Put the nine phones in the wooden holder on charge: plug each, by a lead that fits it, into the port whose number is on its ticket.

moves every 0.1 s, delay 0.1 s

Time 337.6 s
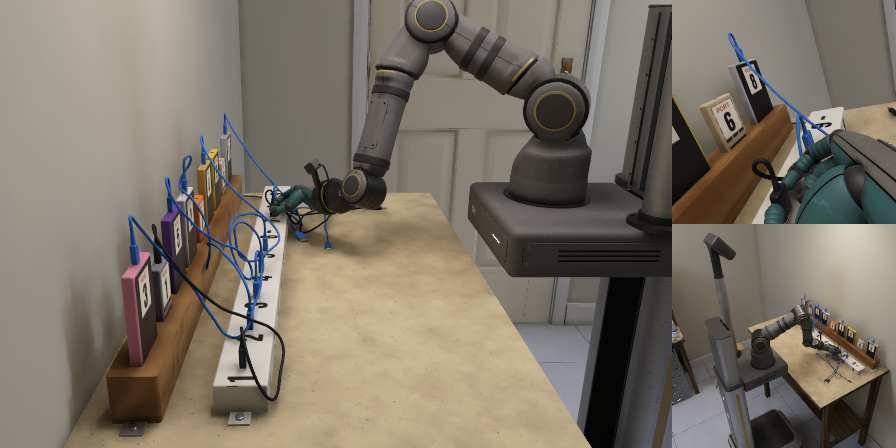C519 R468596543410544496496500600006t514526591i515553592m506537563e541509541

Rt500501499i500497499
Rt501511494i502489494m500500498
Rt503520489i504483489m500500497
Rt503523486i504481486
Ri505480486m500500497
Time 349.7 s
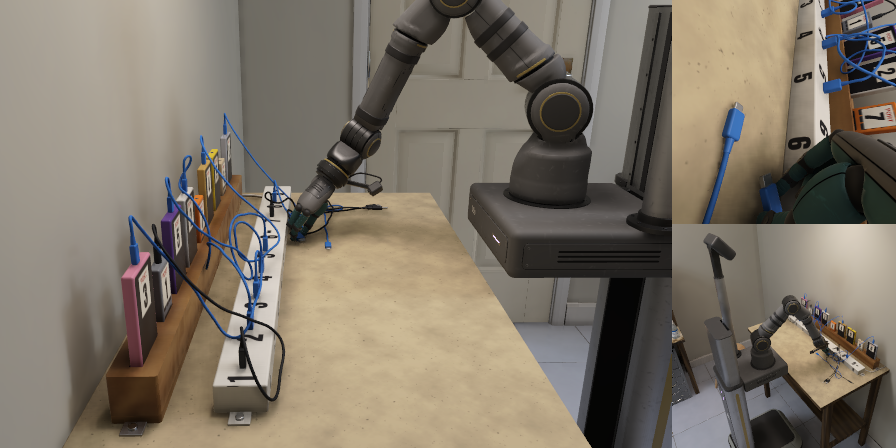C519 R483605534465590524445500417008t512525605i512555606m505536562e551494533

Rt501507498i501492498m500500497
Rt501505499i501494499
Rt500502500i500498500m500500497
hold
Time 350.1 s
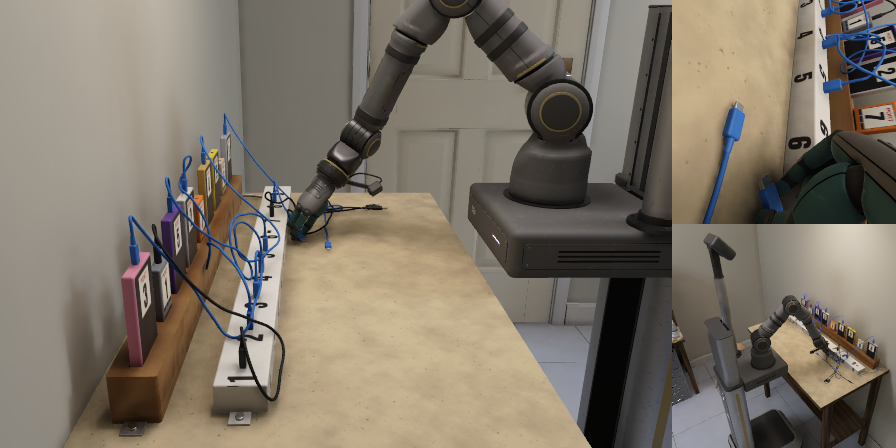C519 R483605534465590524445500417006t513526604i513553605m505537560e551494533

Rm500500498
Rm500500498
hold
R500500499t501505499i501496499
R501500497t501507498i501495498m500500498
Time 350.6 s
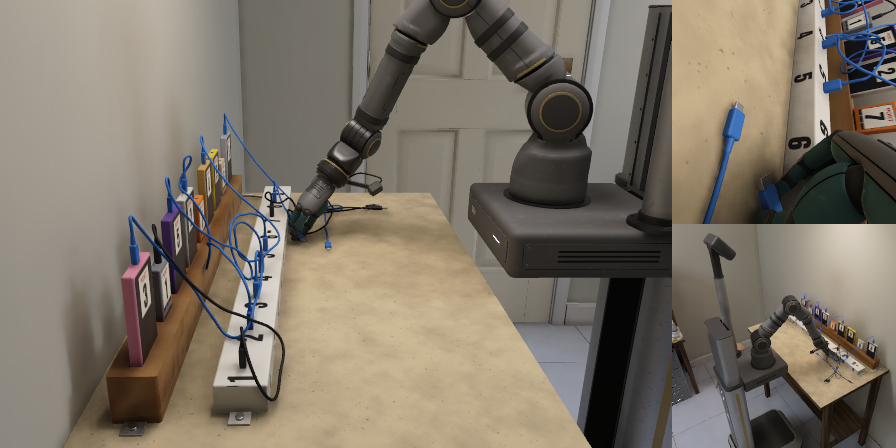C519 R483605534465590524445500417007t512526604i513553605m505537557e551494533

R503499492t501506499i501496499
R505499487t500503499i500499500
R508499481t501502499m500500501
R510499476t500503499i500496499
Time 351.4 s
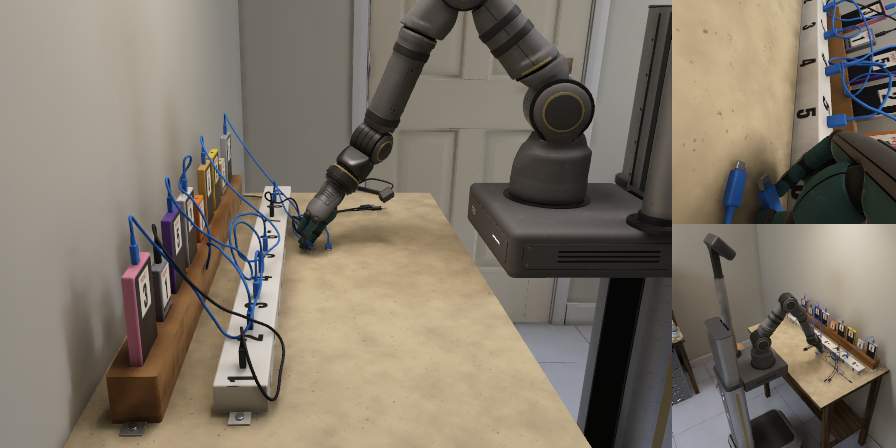C519 R489605520465590524445500417006t512526604i513553605m506537556e553491527

R514500465
R514500466
R513500468
R512499471
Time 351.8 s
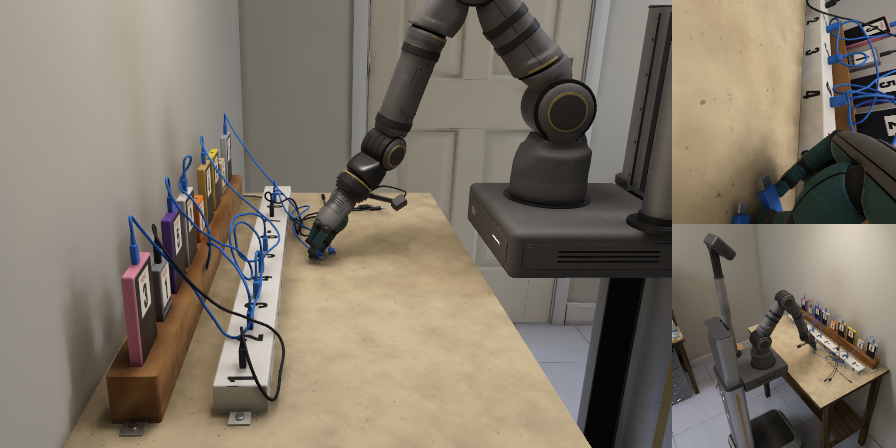C519 R493605510465590524445500417006t512526604i513553605m506537556e554490522

R510499475
R508500480
R506500487
R503500493
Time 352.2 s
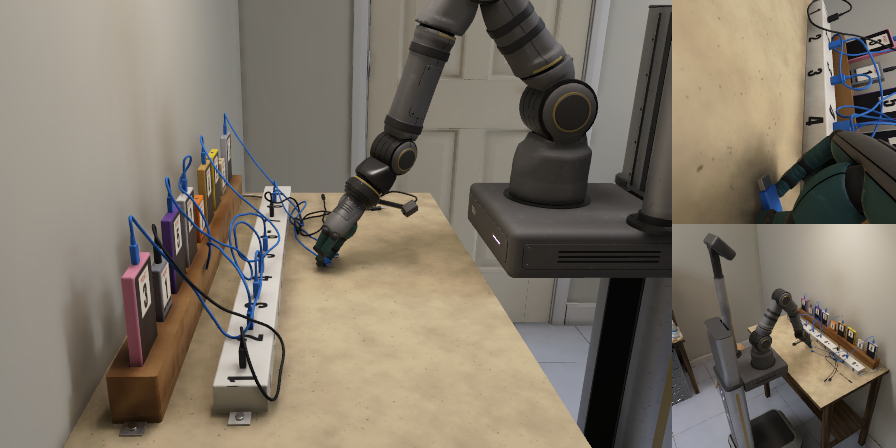C519 R497605501465590524445501417006t512526604i513553605m506537556e556489517

hold
hold
hold
hold
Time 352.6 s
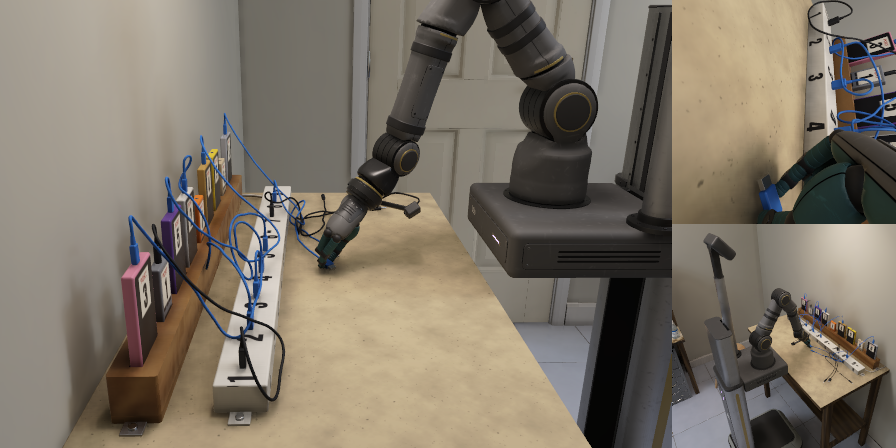C519 R497605501465590524445500417006t512526604i513553605m506537556e556489516

hold
hold
hold
hold
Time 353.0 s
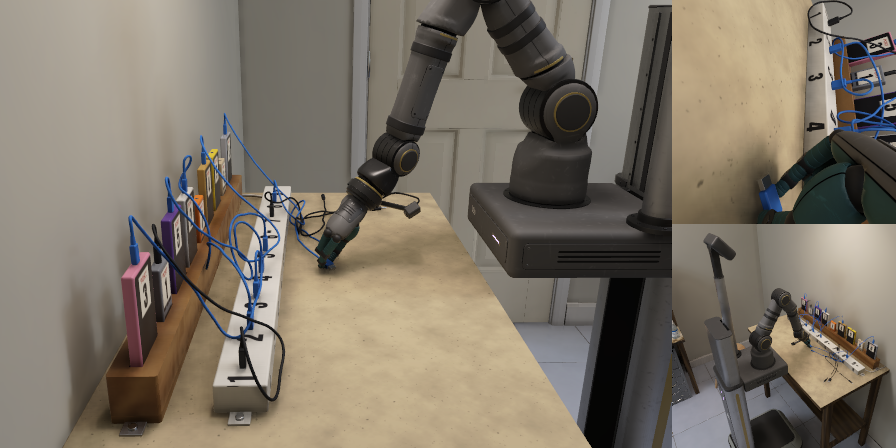C519 R497605501465591524445500417006t512526604i513553605m506537556e556489516

Rt501504499m500500501
hold
hold
hold
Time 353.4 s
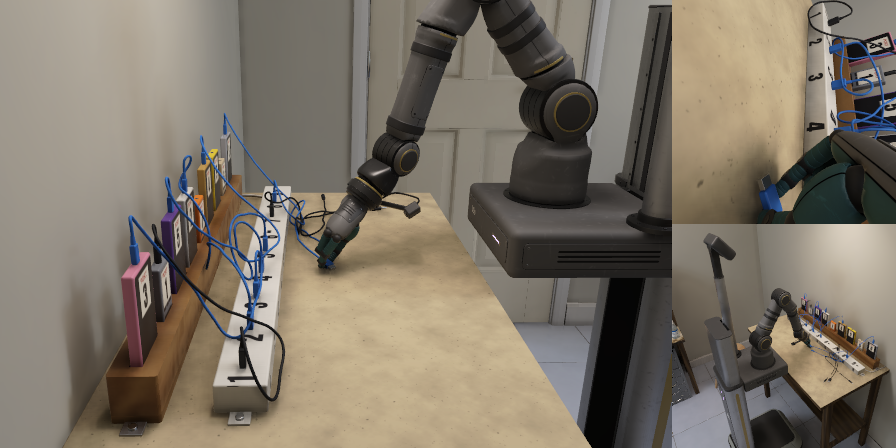C519 R497605501465591524445500417006t512526604i513553605m506537557e556489516

hold
hold
hold
hold
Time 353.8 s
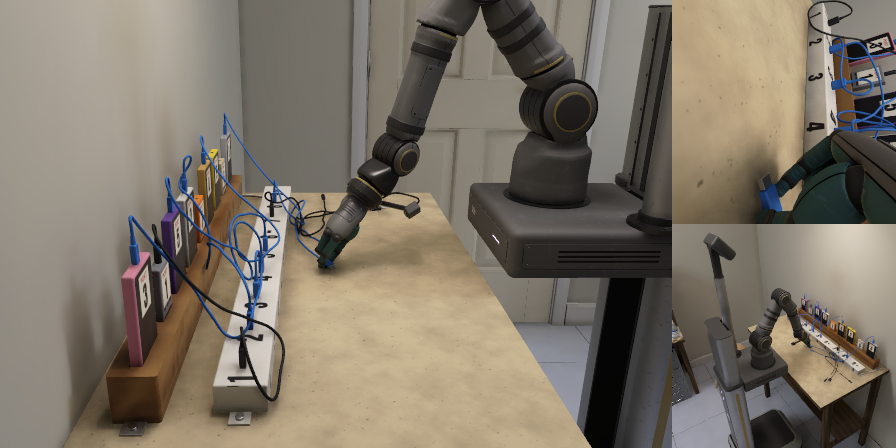C519 R497605501465591524445500417006t512526604i513553605m506537557e556489516

hold
hold
hold
hold
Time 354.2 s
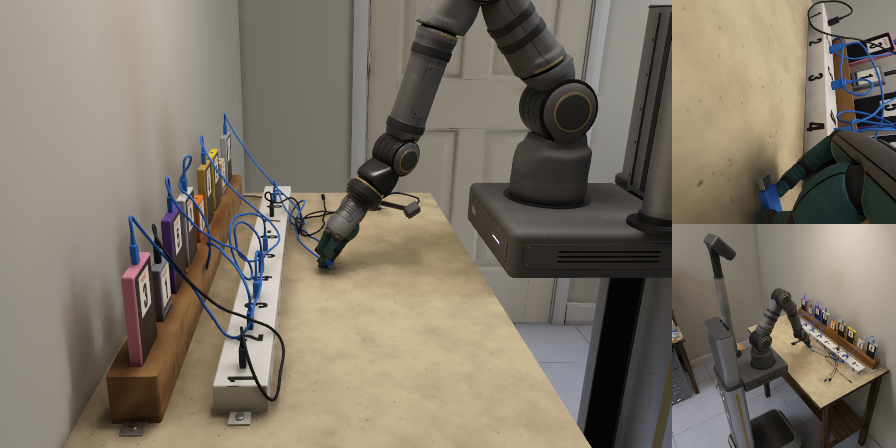C519 R497605501465591524445500417006t512526604i513553605m506537557e556489516

hold
hold
hold
hold
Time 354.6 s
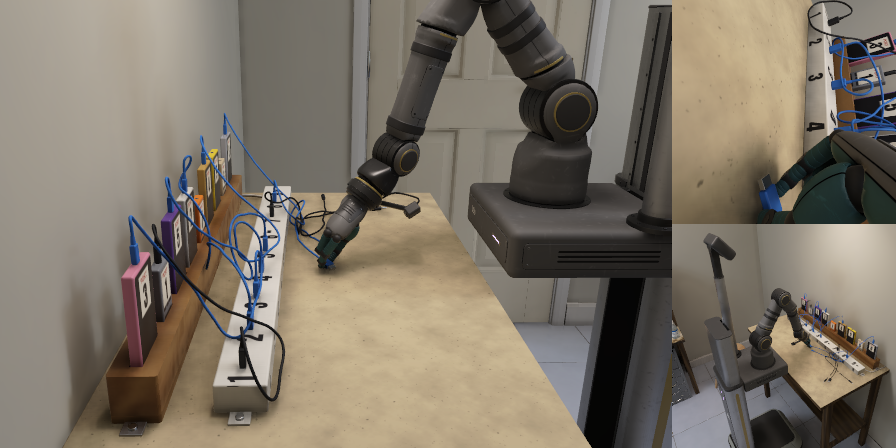C519 R497605501465591524445500417006t512526604i513553605m506537557e556489516

hold
hold
Rt501503500i500498500
Rt500501500i500499500
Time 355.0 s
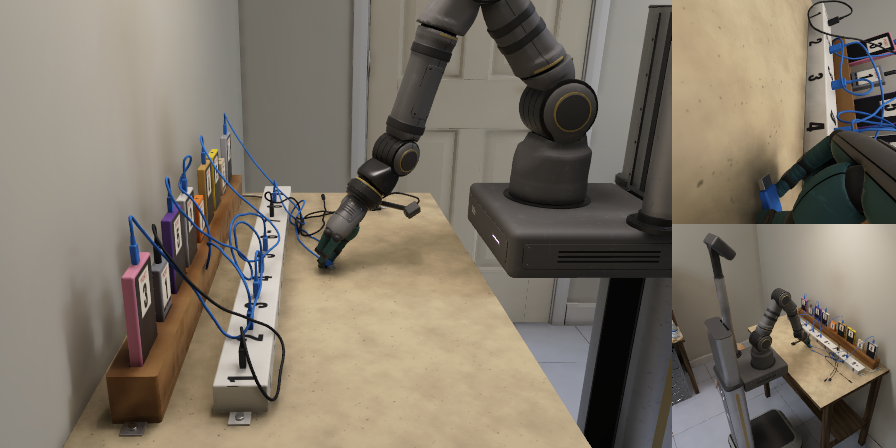C519 R497605501465591524445500417006t512526604i513553605m506537557e556489516

Rt500499500i500501500
Rt500498500
Rt500498500i500502500
Rt500497500i500503500
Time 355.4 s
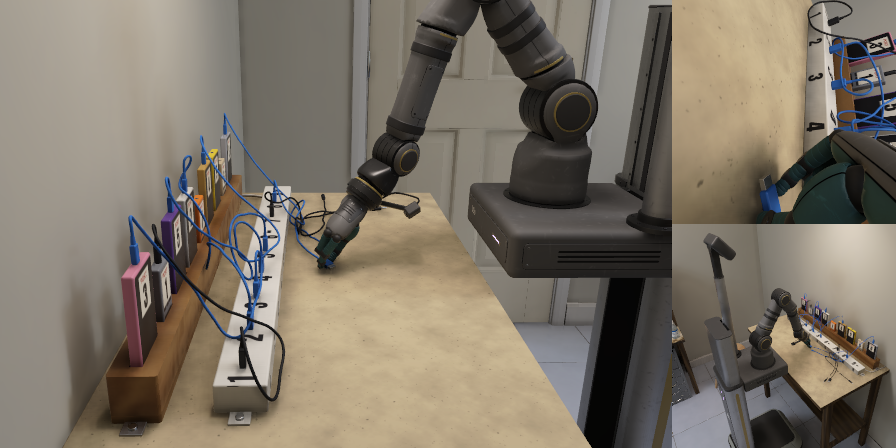C519 R497605501465591524445500417009t512524604i513555605m506537557e556489516

hold
Rt500498500m500500502
Rt500498500
Ri500501500m500501503
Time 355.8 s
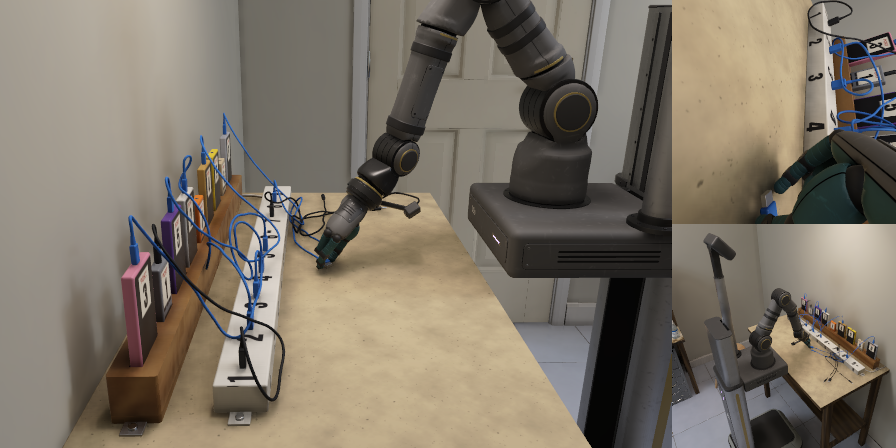C519 R497605501465590524445500417012t512522604i513557605m506537558e556489516

R500499500m500500502
R500495500
R500490501m500500502
R500481502500501499500
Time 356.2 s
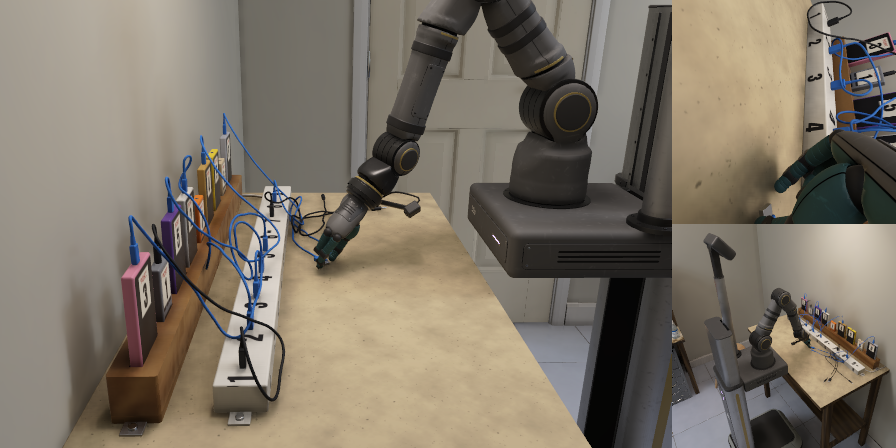C519 R497604501465590524445500417014t512521604i513558605m506537560e557488516

R500475503499504497500
R500471506499513491500m500500501
R500473509500521485500
R501476515500527482500
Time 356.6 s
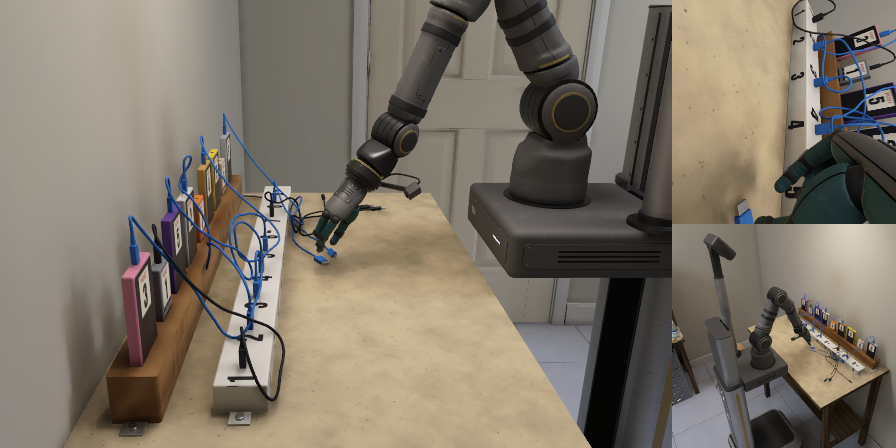C519 R498596502472593526439503421014t512521604i513558605m506537562e563484518

R502480520500531481500
R504484526500533482500
R506489529500535483500
R507493531500536485500
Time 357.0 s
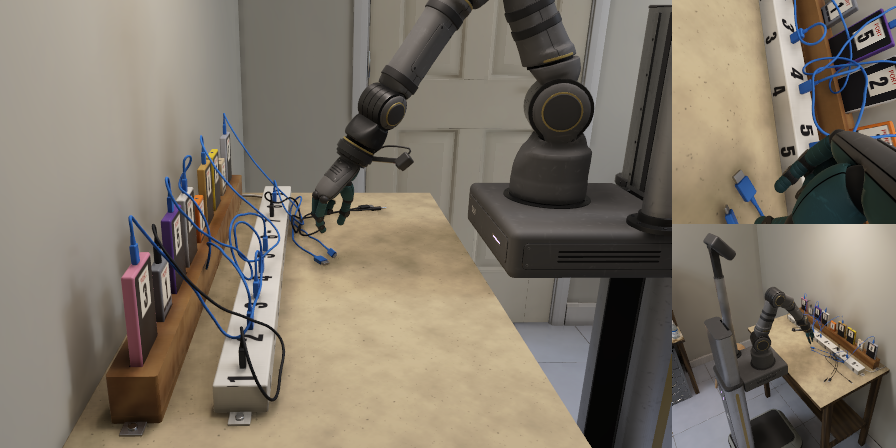C519 R500589510506595530415521452014t512521604i513558605m506537562e569481525

R508495534500537488500
R509496536500538490500
R510497539500539493500
R511497540499539497500
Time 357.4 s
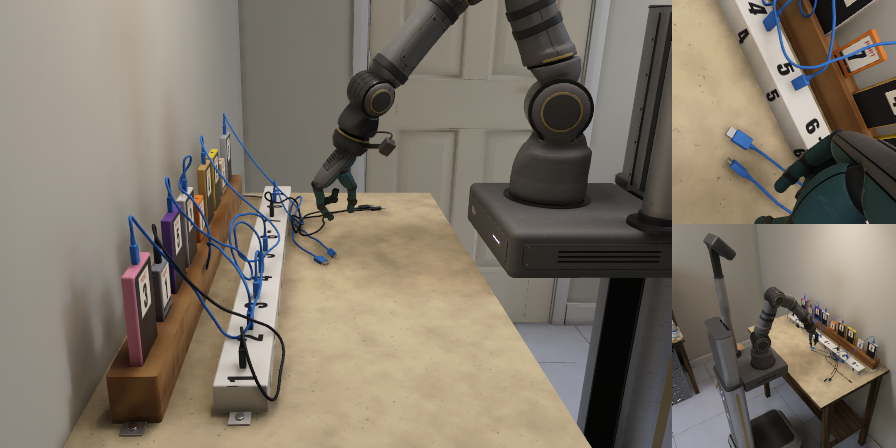C519 R503588520528593523406531486014t512521604i513558605m506537562e570481524

R512497543499540500500
R514496546499540504500
R516496549499539507500
R518495552499538510500
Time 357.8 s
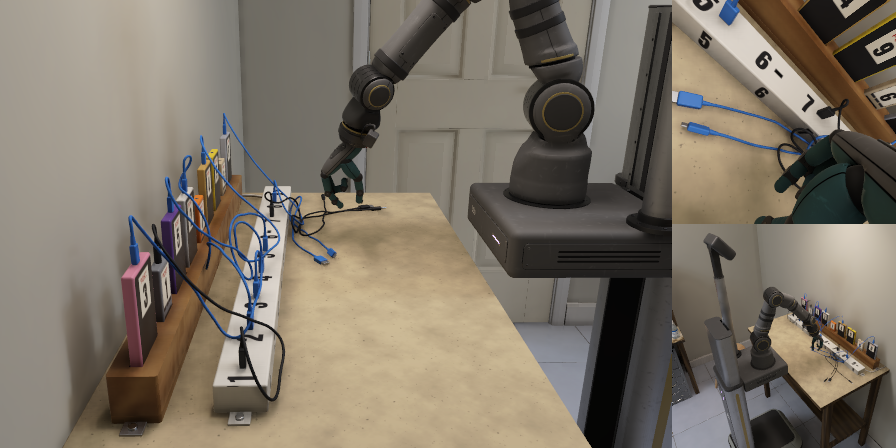C519 R507587534534594506410531529014t512521604i513558605m506537562e572480525

R519495555499538511500
R521495558501538512500
R521495561503539511500
R522495562506539508500
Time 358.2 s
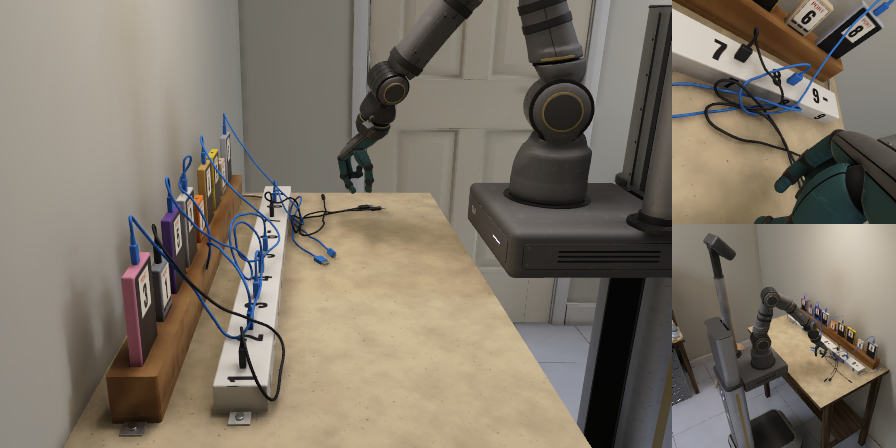C519 R513586552521597493428521566014t512521604i513558605m506537562e577479526

R522496562509538505500
R520501558512536502500
R516508550514533500500
R511519535512526499500
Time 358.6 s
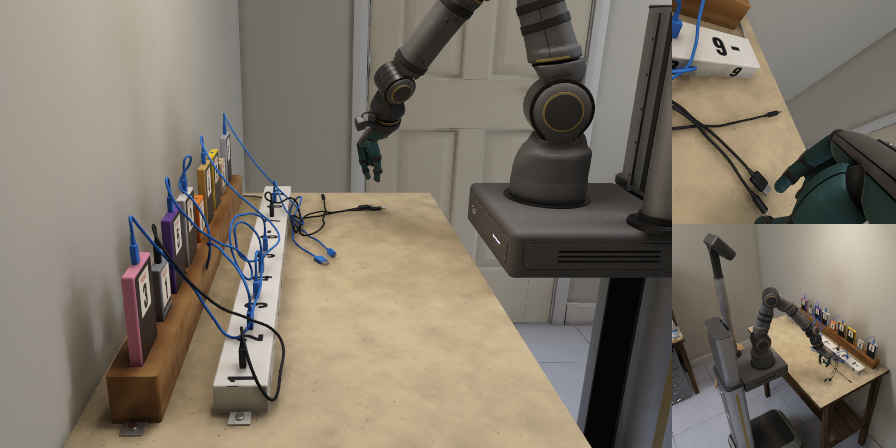C519 R521586574512599496466508594014t512521604i513558605m506537562e574480527

R506524520510518499500
R502519509
R500511503
hold
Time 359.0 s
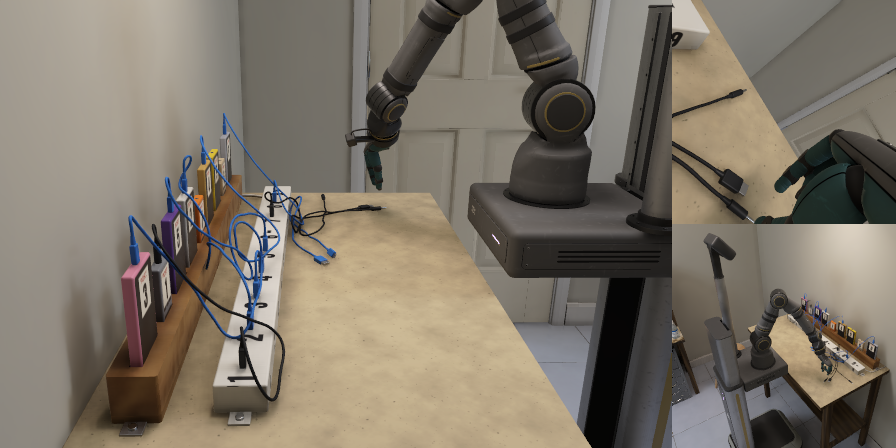C519 R522592579513599502482500598014t512521604i513558605m506537562e565483527

hold
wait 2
Rt501498500i500502500
Rt500491502i499510502
Rt500481501i499521501
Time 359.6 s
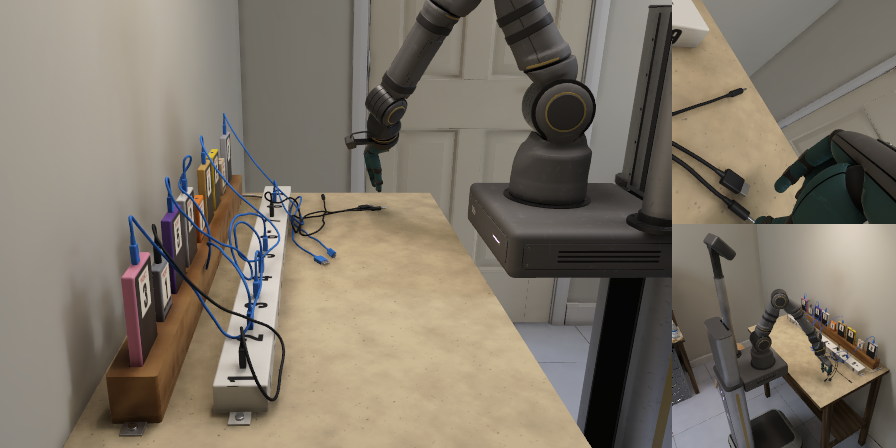C519 R522592579513599503482500598016t513520604i513560605m506537562e564484527

Rt500474499i500524499
Rt501477497i501520496
Ri501511497
hold
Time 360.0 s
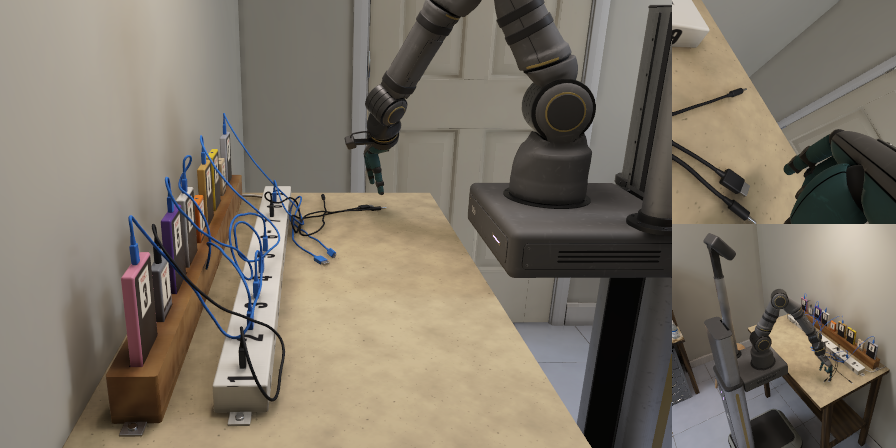C519 R522592579513599503482500598052t512496605i512585605m506537562e564484527

hold
Rt500499500
hold
hold
hold
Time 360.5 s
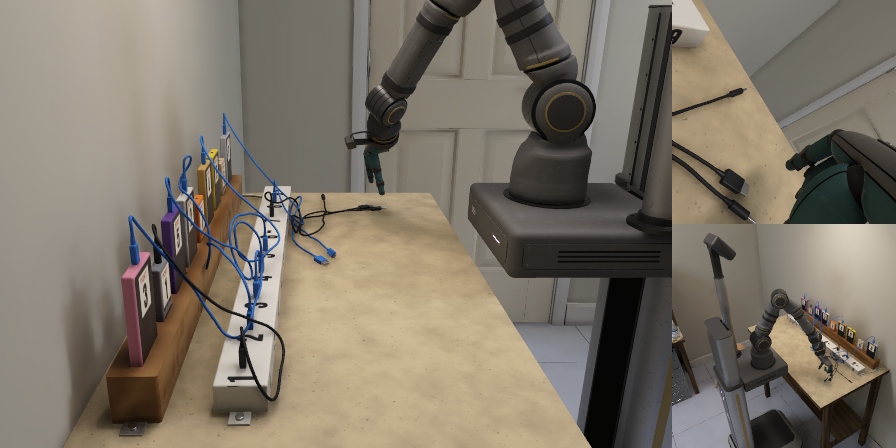C519 R522592579513599503482500598060t513489603i513587605m506537562e564484527

R500502501501499498500t500505501i500495500
R501505502501498497500t500509500i500489494
R502507502501497496500t500511496i500489491
R502508502501497496500t500513489i500492488
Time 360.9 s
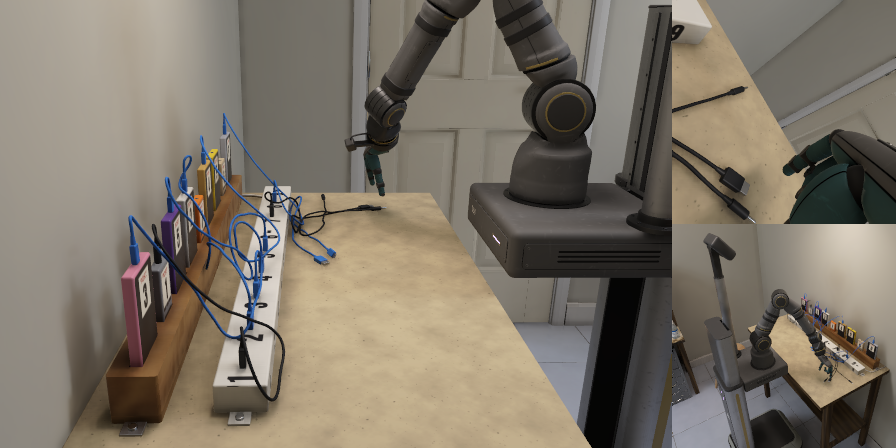C519 R523594580516599504480499598045t513498603i513574602m506537562e563484527

R502508502501497496500t500512488i501492490
R502508502502497496500t500511490i501490494
R502508502502497496500t501511495i501490497
R502509502502497495500t501509498i501491499
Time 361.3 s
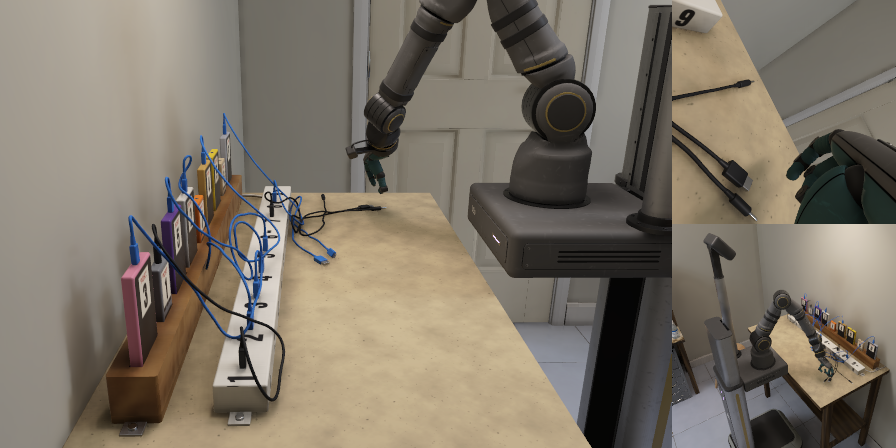C519 R524596580519598506477499597027t513511592i514565592m506537562e561486527

R502508503502496495500t501511500i500495500
R502508503501496495500i500495500
R502508502501496496500i500497500
R502508502501497496500t499495499i500497499
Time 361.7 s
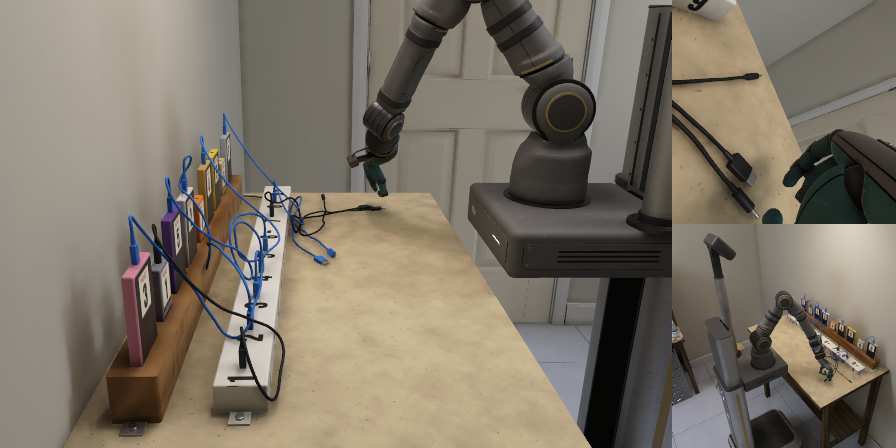C519 R524599581525597509473498596012t514523591i514557592m506537562e558488527

R502508502502497496500t499496499i500498500
R502508502502497496500t500501499i500498500e492506503
R502508502502496496500t501503500
R502508503501496496500t501504500
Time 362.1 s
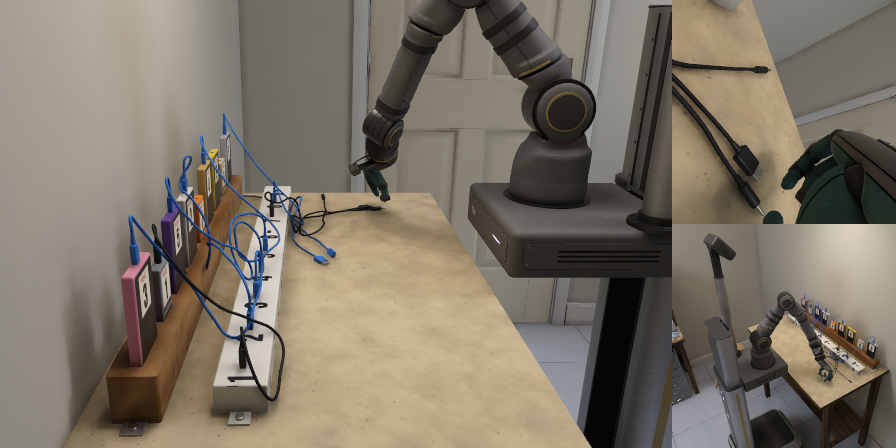C519 R525602582529595512469497595012t514521590i515555591m506537562e555490527

R502509503501497496500t500501500i500498500
R502509502501497496500t500502499i501496499m500500499
R501509501t500499500i500499500m499500500
R501509501t500501500i500501500
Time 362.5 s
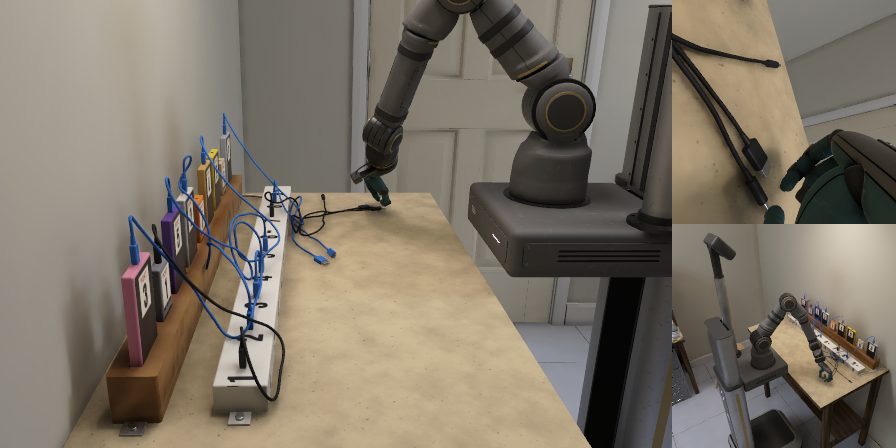C519 R526605583533593514465498594008t514524590i515552591m506537562e552492528

R500509501m500500501
R499508500
R496505499
R494502498
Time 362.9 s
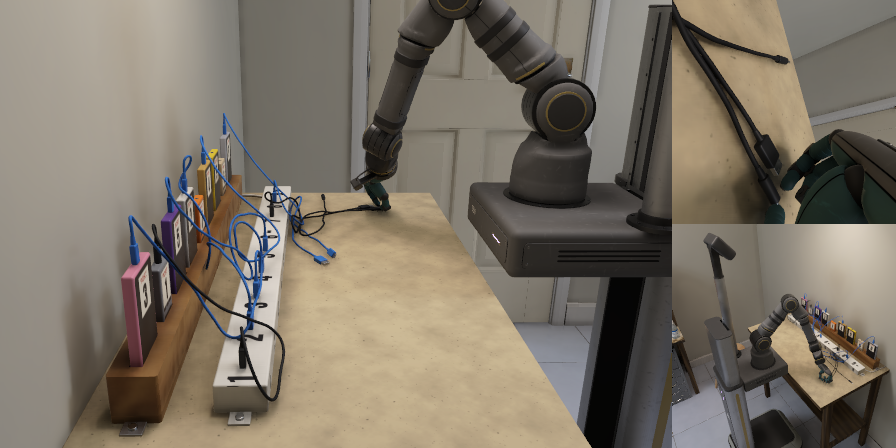C519 R526607583533593515465498593008t514525590i515554591m505537562e550494527

R492501498
R492501497
R494502498
R497503499
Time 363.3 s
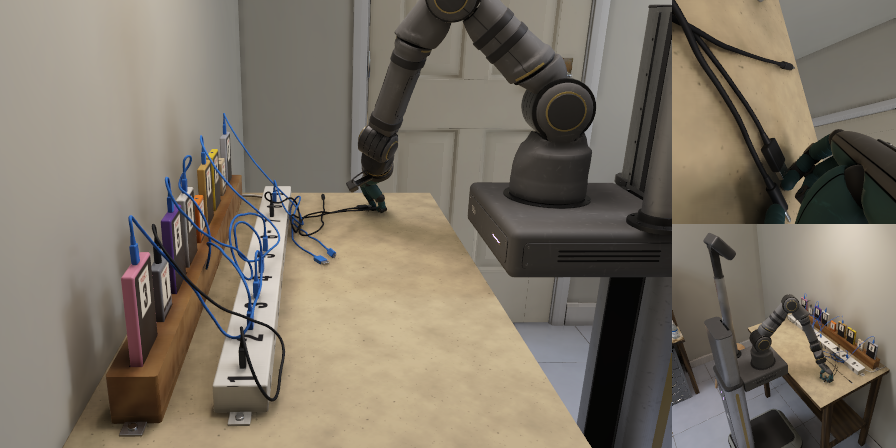C519 R524608582533593515465498594008t514525590i515554591m505537562e549495527

hold
Rt501500501i500501501
hold
hold
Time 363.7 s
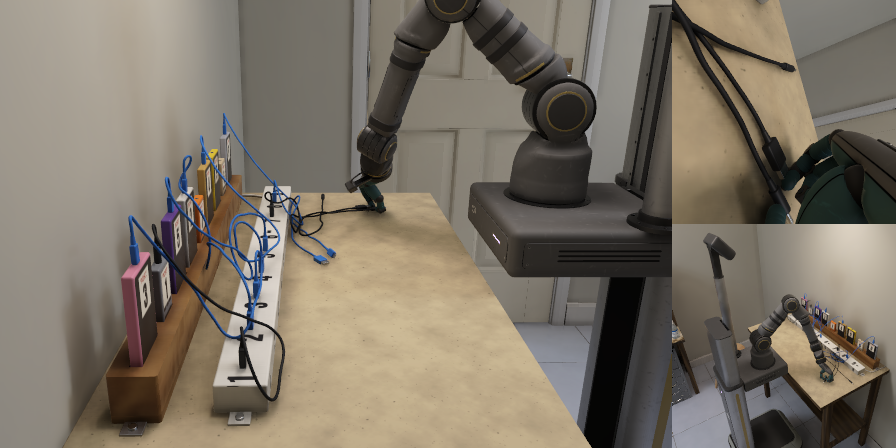C519 R524608582533593515465498594008t514525590i515554591m505537562e548495527

Ri499501501
Rt501499501
hold
hold
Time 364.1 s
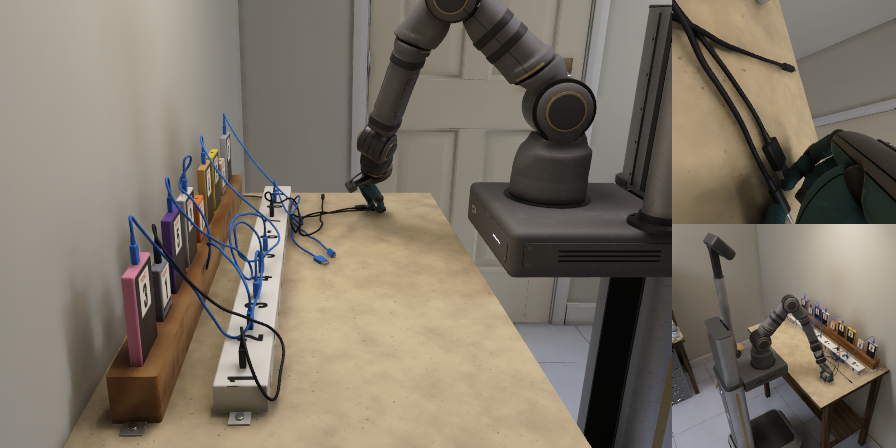C519 R524608582533593515465498594007t514525590i515554591m505537562e548495527

Ri499502502
hold
Rt502499502
hold
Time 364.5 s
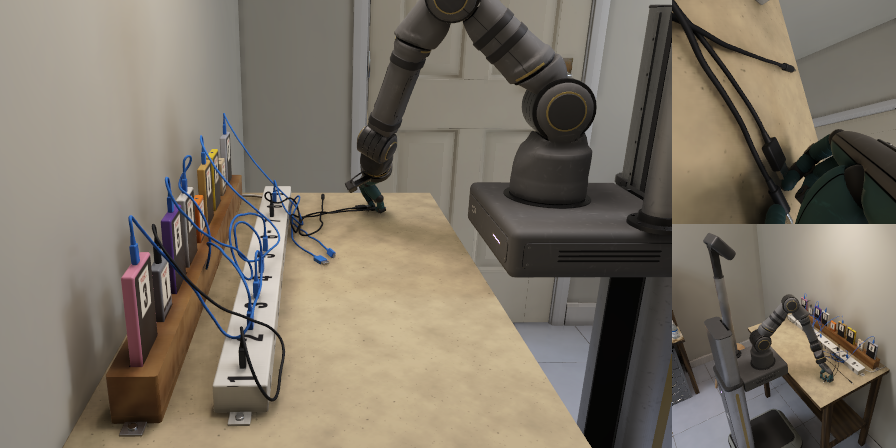C519 R523608582533593515465497594007t514525590i515554591m505537562e548495527

Rt501503501i500497501
Rt501504500i501495500
hold
Ri501495500
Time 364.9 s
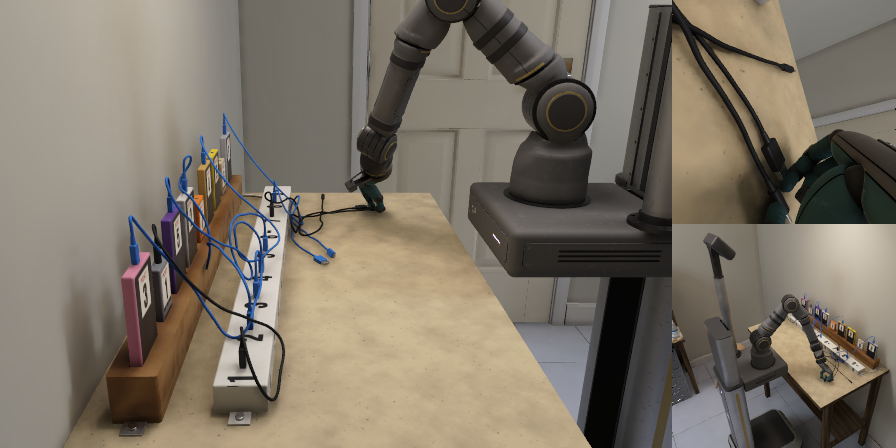C519 R523608582533593515465497594003t514528590i515551591m505537562e549495527

Ri500495500
hold
Rt500498500i500500501
Rt500501499i500499499m500500499
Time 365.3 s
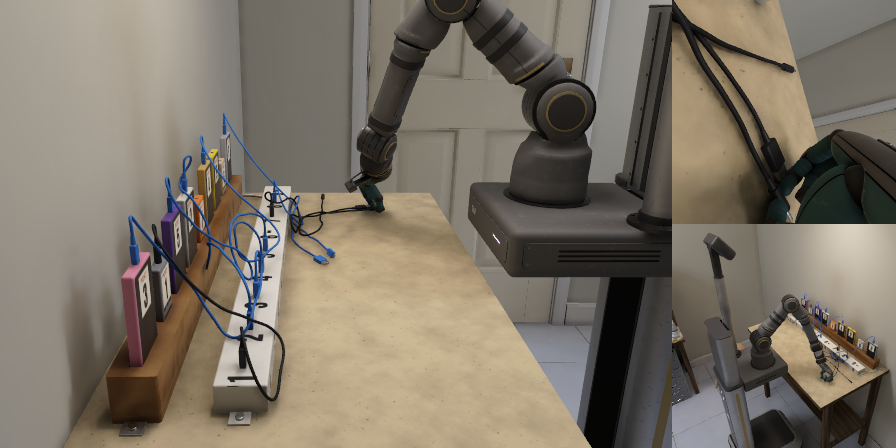C519 R523608582533593515465497594001t514529590i515547591m505537562e548495527

Rt501504498i501496498m500500497
Rt501507497i501494497
Rt501506498m500500497
Rt501506498i501494498m500500497
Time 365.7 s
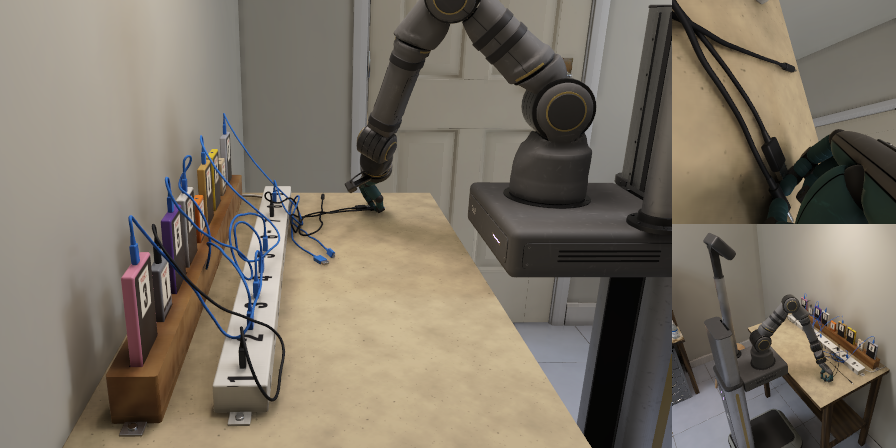C519 R523608582533593515465498594000t515529589i516547590m506537560e548495527

hold
Rm500500497
Rt501507497i501493497
hold
Rm500500498
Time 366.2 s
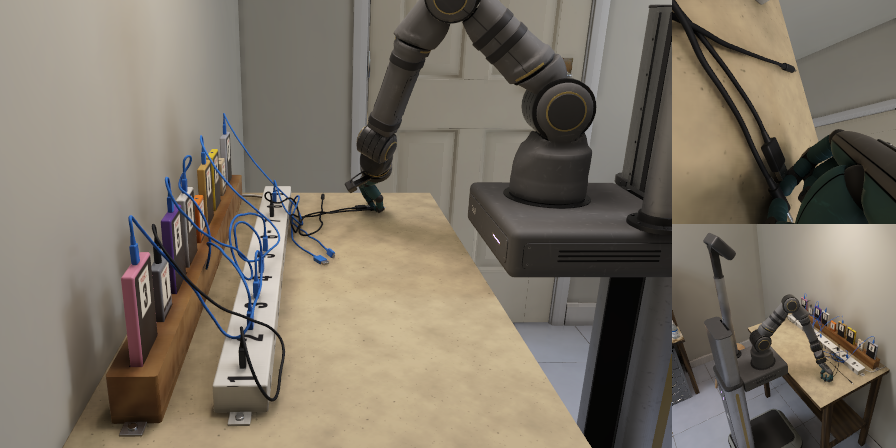C519 R523608582533593515465498594000t515529590i516547591m506537556e548495527

R499493499499500501500t502510496i502491496m500500498
R498481499498500502500m500500498
R493467499492502509500i501490495m500501498
R487457497484504518500t501506497i499492496
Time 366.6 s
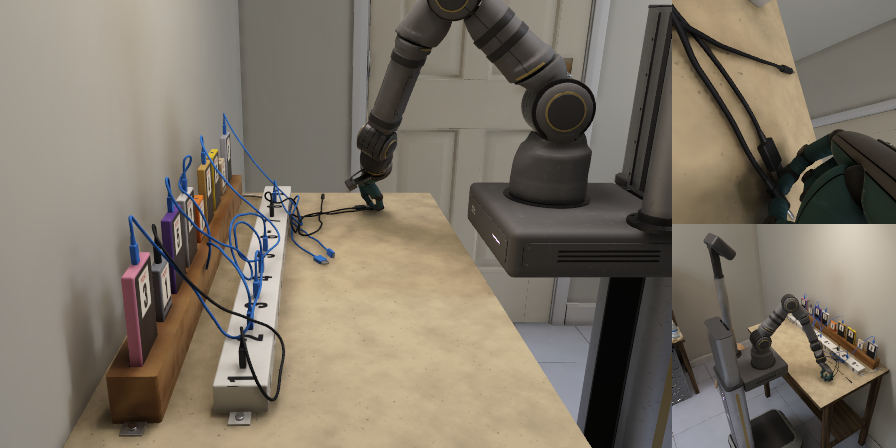C519 R523606582532594514465498594000t515530590i518546592m506537554e550494527

R478456496478505524500t501507497i498492495
R469460494476504527500t501509496i497491494
R463465492478503528500t502510495
R460469491480502529500
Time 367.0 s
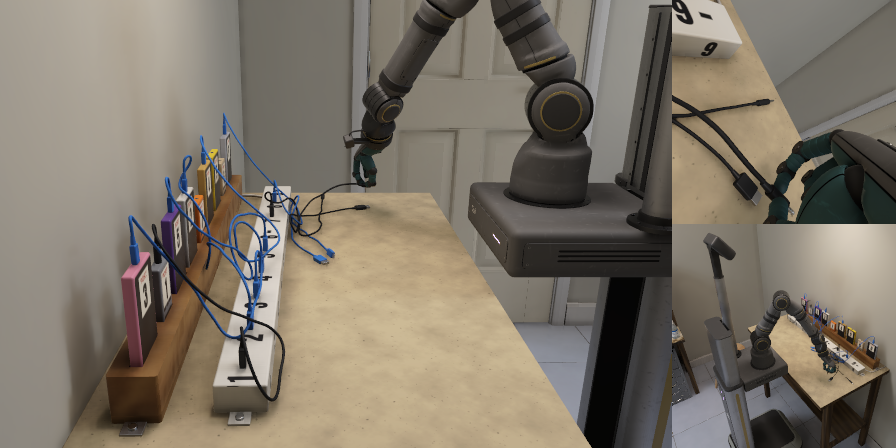C519 R515592579506599489468513594000t514531590i520546592m506538552e568483533

R458470490482502530500t503510495i498489493
R455470489484503532500
R451468487487505534500
R448466486490507536500
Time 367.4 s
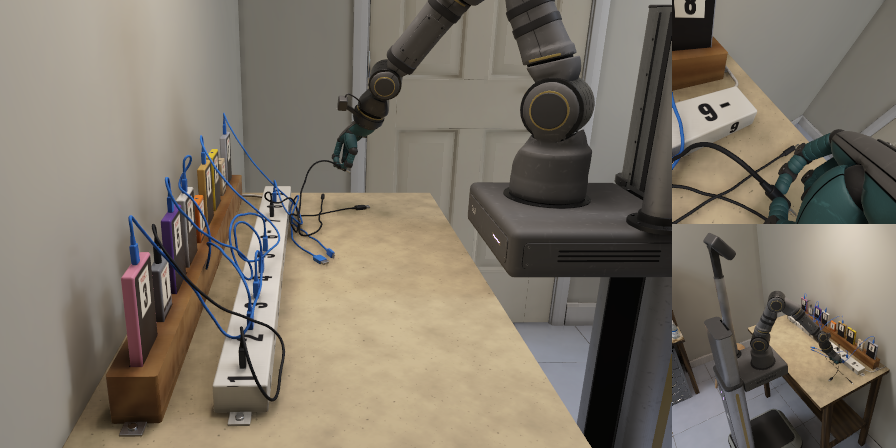C519 R502583575477593471465520592000t514531590i518546592m506538552e574481537

R446468484494510537500
R445472484497512536500
R444479486500515535500
R444486490502518534500
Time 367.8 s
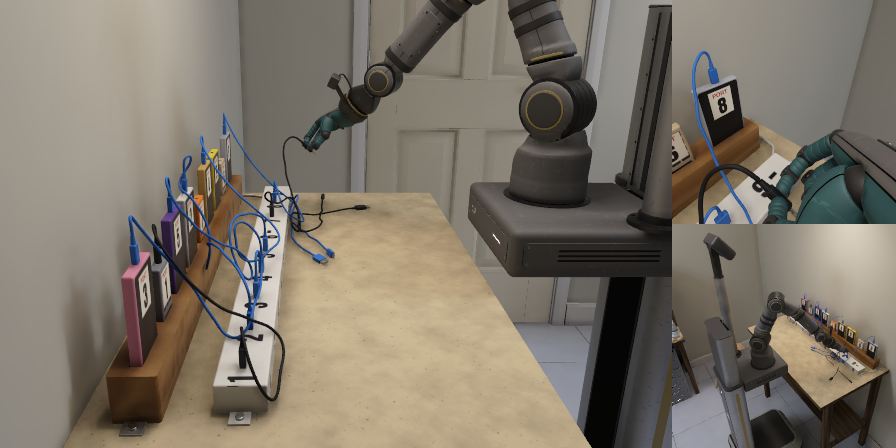C519 R483571570439573467467515593000t515531590i517546592m506538552e573481537

R444495493504522533500
R444503494504524531500
R457506495504520524500
hold
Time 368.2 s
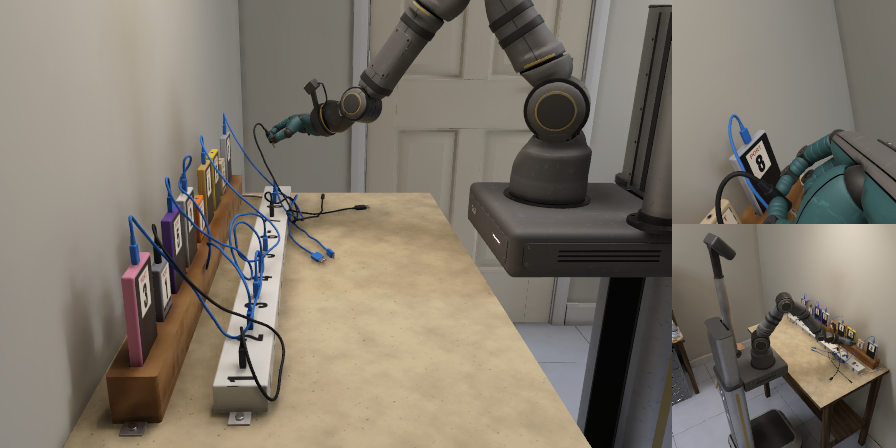C519 R461567567409541489488502599000t515531590i517546592m506538552e554491534

R491503498
Rt503508496i501491494
R499501500500501501500t503505498i500494496
Rt502505498i500495497
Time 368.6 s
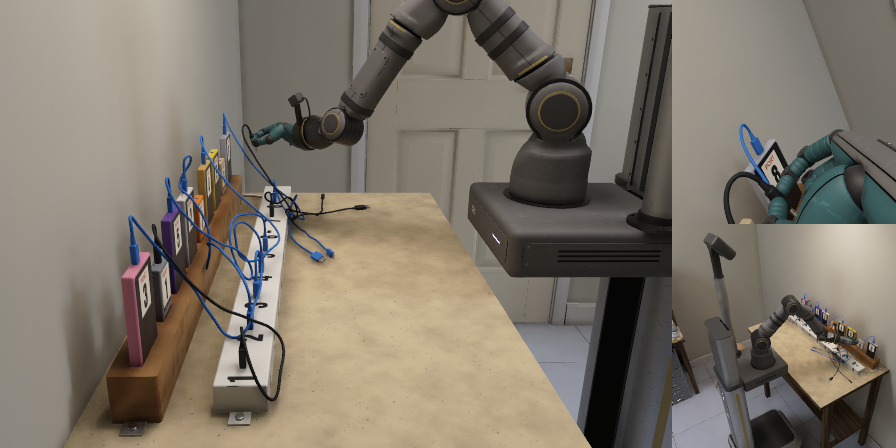C519 R457568567406534496495500600000t515530590i516546592m506538552e551494533

hold
Ri501495497
hold
R499500500
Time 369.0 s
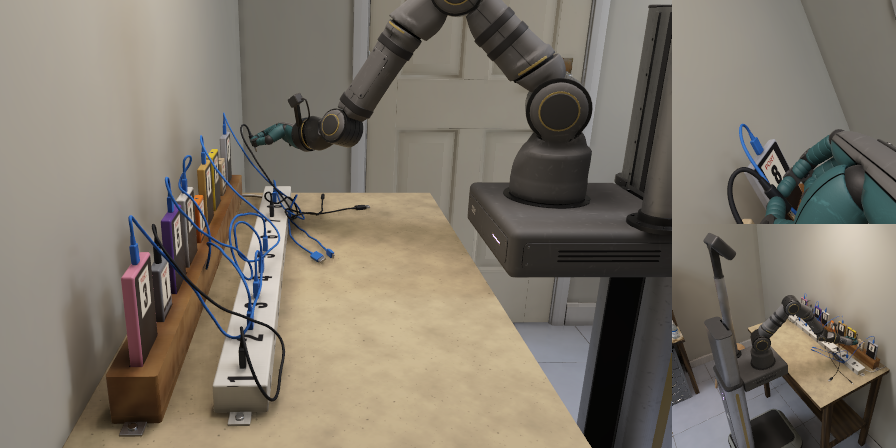C519 R457568567406533496496500600000t516530590i516546592m506538552e551494533

R489501498499500505500
R475503495498500511500
R463505493497500516500
R458505493497500518500
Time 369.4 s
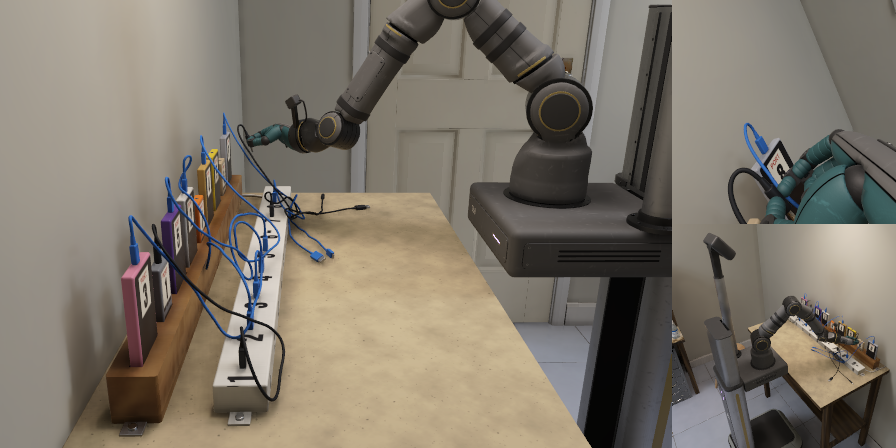C519 R454568566404529496496500600000t516530590i516546592m506538552e548496534

R465506494498500515500t499506497i501494497
R475507497t500508496i502493496
R487506499t500507497
Rt500505498i500495497
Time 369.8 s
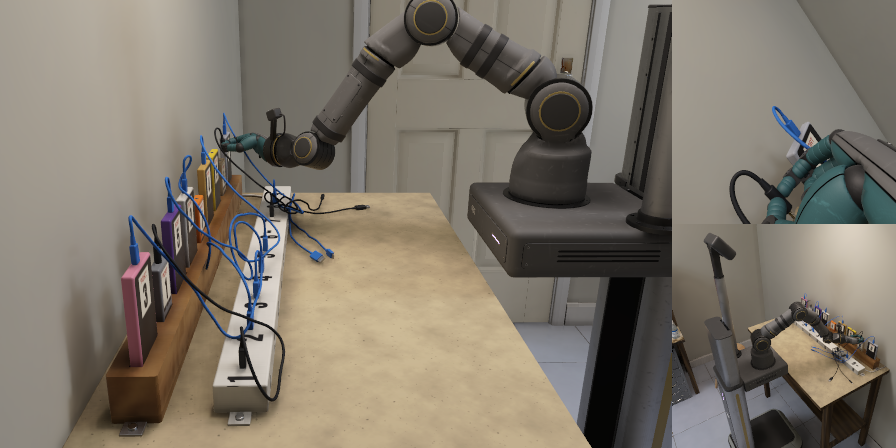C519 R441569564401512496496502600000t515530590i516546592m506538552e540507534

Ri499495497
hold
Ri501494497
hold
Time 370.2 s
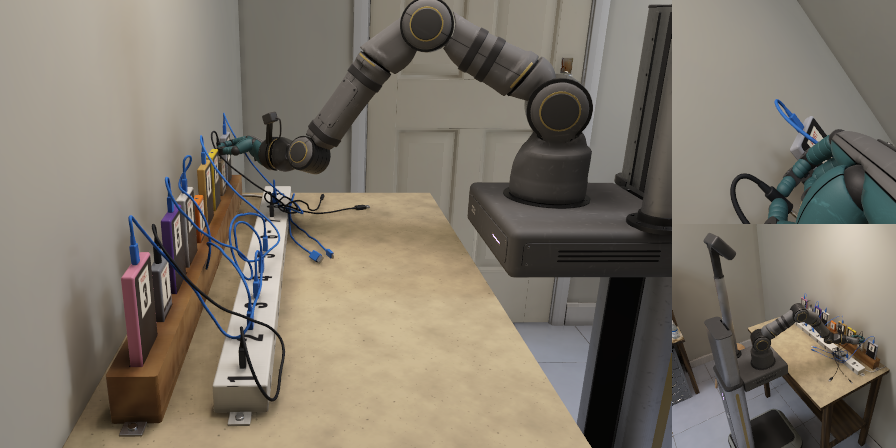C519 R440570564401511496496502600000t514530590i515546592m506538552e539509534

hold
hold
hold
hold
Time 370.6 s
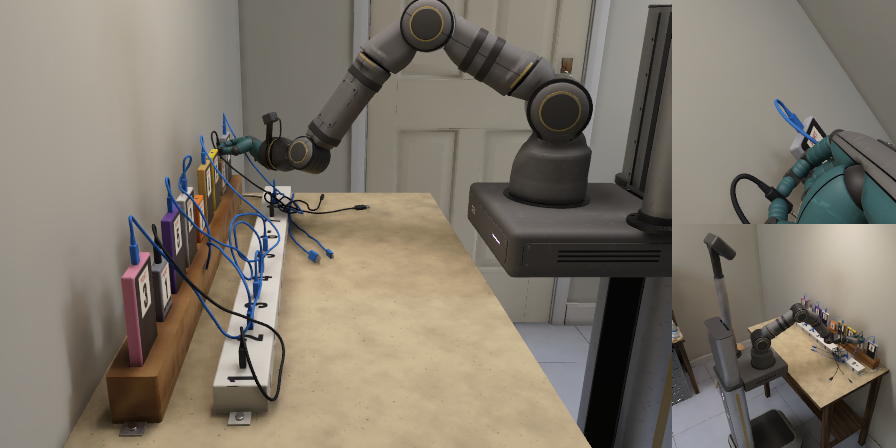C519 R440570564401511496496502600000t514530590i515546592m506538552e539509534

hold
hold
hold
hold
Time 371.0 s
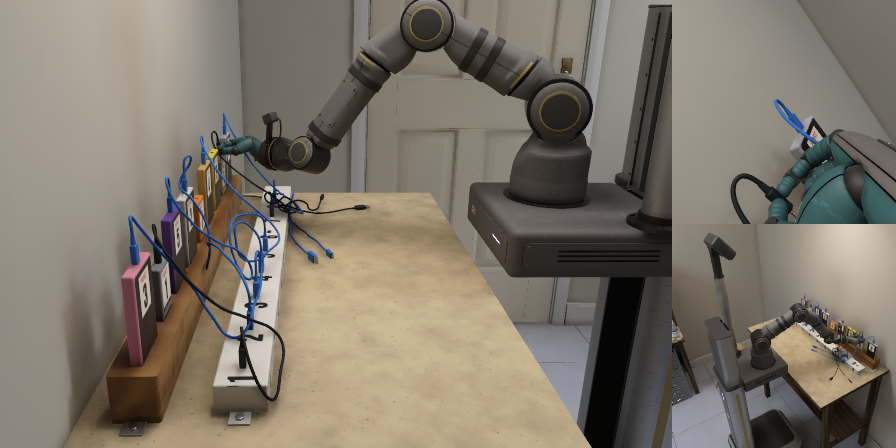C519 R440570564401511496496502600000t514530590i515546592m506538552e539509534

hold
hold
hold
R499498499
